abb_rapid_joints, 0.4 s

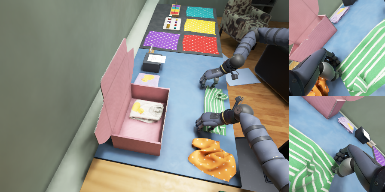R joints 49 56 -72 126 27 -75 70, 468 -193 818, 0 0 -100, 100 3 0, 24, tips 15 27 124, 21 66 126, 4 67 126, -12 67 122, -28 69 109. L joints 62 44 -86 119 31 -70 67, 488 102 817, 0 0 -100, -97 26 0, 25, tips 15 -27 124, 21 -67 125, 4 -67 125, -12 -67 122, -28 -69 109. Torso joints 655. Base. Camera 688 649 1588, 14 -66 -73, -98 -19 -1
T_ROB_R: MoveAbsJ [48.8,56.1,-72.2,126.1,27.4,-74.6,70.4], vmax, fine, tool0;
T_ROB_R: g_MoveTo 24.3;
T_ROB_R: Set_thumb [15.1,27.4,124.4];
T_ROB_R: Set_index [21.0,66.5,125.6];
T_ROB_R: Set_middle [4.0,66.9,125.7];
T_ROB_R: Set_ring [-12.0,66.6,121.5];
T_ROB_R: Set_little [-27.9,68.6,109.3];
T_ROB_L: MoveAbsJ [62.2,43.5,-85.6,119.0,31.2,-70.0,67.3], vmax, fine, tool0;
T_ROB_L: g_MoveTo 24.6;
T_ROB_L: Set_thumb [15.2,-27.0,124.2];
T_ROB_L: Set_index [21.2,-66.6,125.1];
T_ROB_L: Set_middle [4.0,-66.6,125.3];
T_ROB_L: Set_ring [-12.4,-67.0,121.5];
T_ROB_L: Set_little [-27.8,-69.1,109.4];
Set_torso [654.9];
Set_base [0.0,0.0,0.0];

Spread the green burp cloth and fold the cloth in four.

T_ROB_R: MoveAbsJ [48.3,55.8,-72.4,125.4,26.9,-74.0,70.3], vmax, fine, tool0;
T_ROB_R: g_MoveTo 24.4;
T_ROB_R: Set_thumb [15.2,27.0,124.4];
T_ROB_R: Set_index [20.9,66.2,125.9];
T_ROB_R: Set_middle [4.1,66.8,125.7];
T_ROB_R: Set_ring [-12.0,66.5,121.6];
T_ROB_R: Set_little [-27.8,68.4,109.3];
T_ROB_L: MoveAbsJ [61.9,43.3,-85.8,118.4,30.9,-69.6,67.2], vmax, fine, tool0;
T_ROB_L: Set_thumb [15.3,-27.7,124.4];
T_ROB_L: Set_index [21.2,-66.0,124.7];
T_ROB_L: Set_middle [4.0,-66.3,125.4];
T_ROB_L: Set_ring [-12.4,-67.4,121.6];
T_ROB_L: Set_little [-27.7,-68.9,109.4];
Set_base [-0.1,0.0,0.0];
